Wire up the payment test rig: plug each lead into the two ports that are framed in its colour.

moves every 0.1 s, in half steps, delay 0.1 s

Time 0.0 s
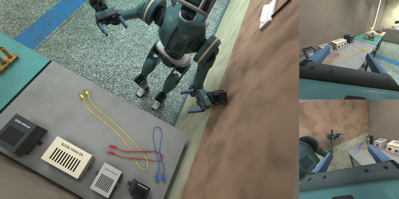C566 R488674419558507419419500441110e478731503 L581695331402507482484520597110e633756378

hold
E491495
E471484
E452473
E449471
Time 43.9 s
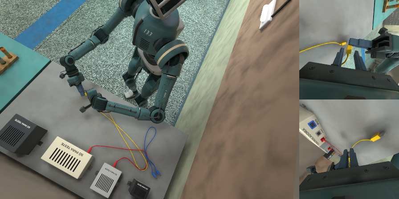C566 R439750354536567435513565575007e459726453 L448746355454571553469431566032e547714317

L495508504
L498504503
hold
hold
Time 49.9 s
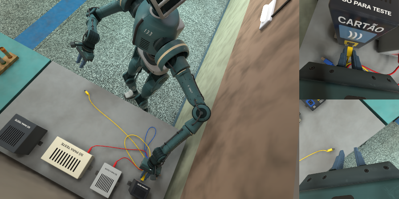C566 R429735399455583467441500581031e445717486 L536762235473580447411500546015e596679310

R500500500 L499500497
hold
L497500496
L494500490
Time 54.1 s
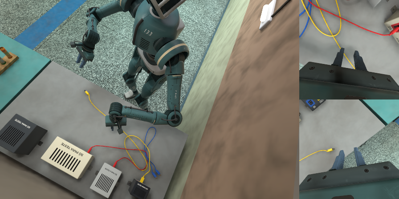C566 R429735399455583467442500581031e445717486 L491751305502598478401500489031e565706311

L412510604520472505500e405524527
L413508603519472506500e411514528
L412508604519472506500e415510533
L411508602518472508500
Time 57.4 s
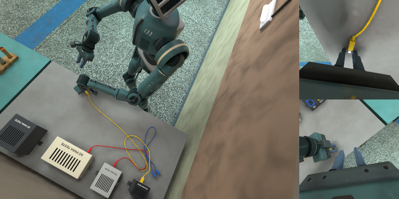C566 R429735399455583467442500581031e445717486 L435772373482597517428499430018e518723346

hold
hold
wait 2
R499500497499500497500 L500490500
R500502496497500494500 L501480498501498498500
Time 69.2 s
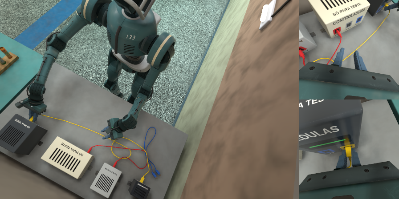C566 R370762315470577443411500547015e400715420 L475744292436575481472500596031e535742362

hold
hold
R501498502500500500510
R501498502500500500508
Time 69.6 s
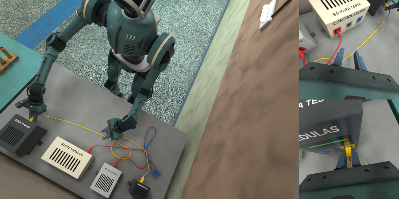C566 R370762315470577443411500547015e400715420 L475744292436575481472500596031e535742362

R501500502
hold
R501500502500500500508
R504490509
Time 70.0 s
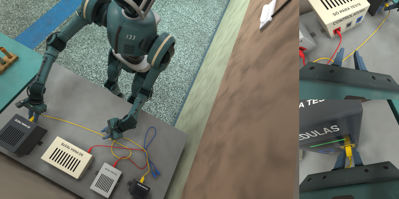C566 R371762315470577443411500547023e400715421 L475744292436575481472500596031e535742362

R508478516
R516458530
R523442545
R530432559
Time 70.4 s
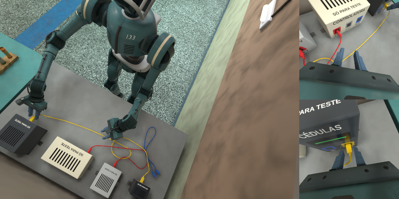C566 R373757319470577443411500547031e397715425 L475744292436575481472500596031e535742362

R535428570e474494565
R541436579
R540444577
R531462561
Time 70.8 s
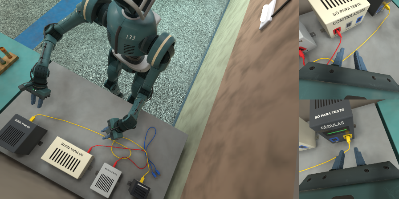C566 R380742333470576443411500547031e392714439 L475744292436575481472500596031e535742362

R521478539
R511490519
hold
hold
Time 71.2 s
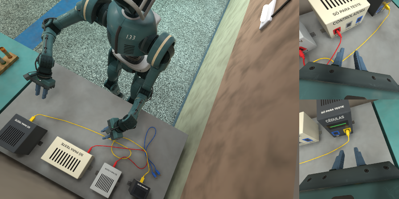C566 R385737343470577443411500546031e389712446 L475744292436575481472500596031e535742362

hold
B500502502
B500507507
B500514514
B500520522
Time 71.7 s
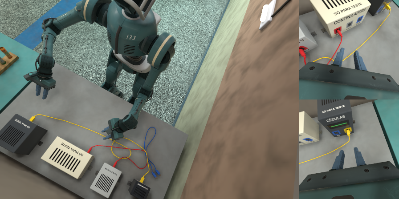C566 R388737340471577443411500545031e391712442 L478744291437575480471500596031e539742361

B500526528
B500531533
B500533536
B500533536
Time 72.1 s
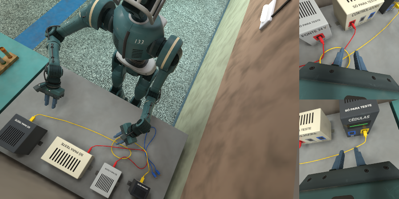C566 R403737326475577441408500538031e398712429 L497744284438575476464500593031e551742358

B500532535
B500529532
B500525527
B500520522
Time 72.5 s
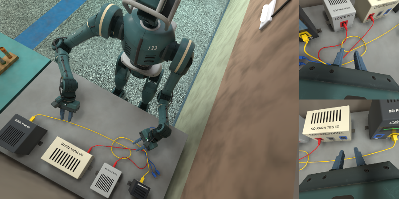C566 R429737306482577438404500528031e413712407 L527744275441575469453500588031e574742355

B500513515
B500506507
hold
hold
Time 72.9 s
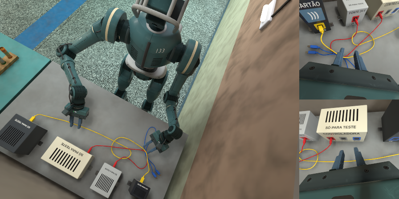C566 R438737300484577438403500524031e417712402 L538744273442575467450500587031e579742355

R500500500
L500500500
hold
hold
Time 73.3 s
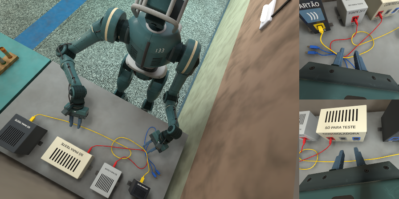C566 R437737301484577438403500524031e417712402 L537744273443575467450500587031e579742355

L504502494502508495500
L509506488505516490500
L517510477508530482500
L524514468509544473500
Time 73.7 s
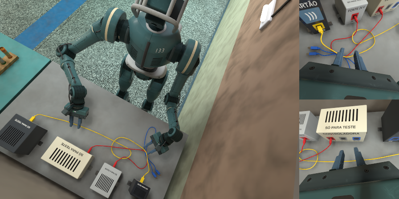C566 R438737301484577438403500524031e417712402 L538745271444579473457500590031e580741351

L532516461509554465500
L537518457507558461500
L540516451503558461500
L541518449498558460500
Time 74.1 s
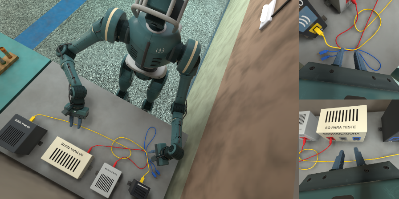C566 R438737301484577438403500524031e417712402 L545749262462592498497501600031e586729332

L543518448494560460500
L542516446488560462500
L543516442484560461500
L542516440481560464500
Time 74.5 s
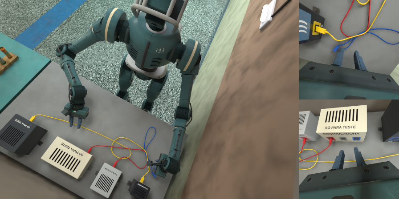C566 R438737301484577438403500524031e417712402 L555753251492600503541501591031e586713319

L538518441478558468500
L534522443477552472500
L527526452481540482500
L521530465487526488500
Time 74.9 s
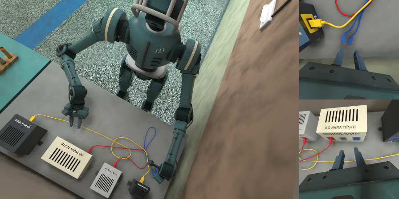C566 R438737301484577438403500524031e417712402 L563757238513598486574500568031e585706315

L514528480494514494500
L503518490
L501510496498500501500
hold
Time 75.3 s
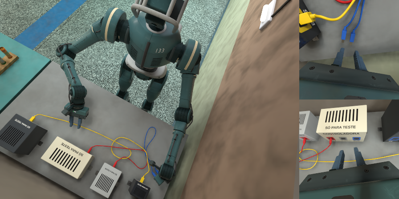C566 R438737301484577438403500524031e417712402 L565762234515597481580500561031e584706315

hold
hold
L499512504500496500500
L498524507500492500500
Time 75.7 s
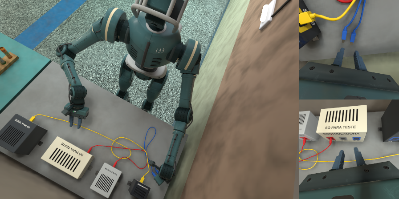C566 R438737301484577438403500524031e417712402 L565762234515597480579500561031e584706315

L500536506500490500500
L501540504500492500500
L503534501
L501520497
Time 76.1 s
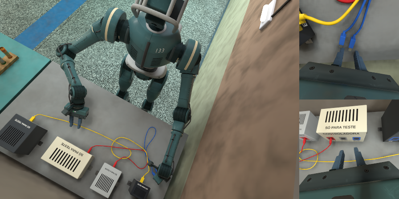C566 R438737301484577438403500524031e417712402 L565769235516597481575500566031e582707316

L500520500
L497520503504500499470
hold
hold
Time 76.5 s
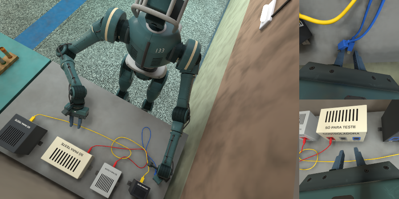C566 R438737301484577438403500524031e417712402 L565772234516597481575500566022e580706315

hold
hold
hold
L504502501500500500500
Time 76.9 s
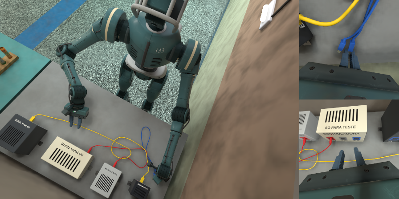C566 R438737301484577438403500524031e417712402 L565772234516597481575500566007e579705315

hold
hold
hold
hold
R510500498501498496500 L503492501
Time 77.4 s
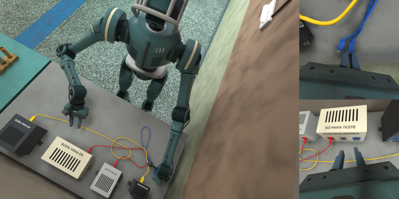C566 R438737301484577438403500524031e417712402 L565772235516597481575500566007e580706315

R522498496501496491500 L504478505
R538496495501492485500 L505452507
R556496495501486478500 L506434511
R568496494501484472500 L499428515499502503500
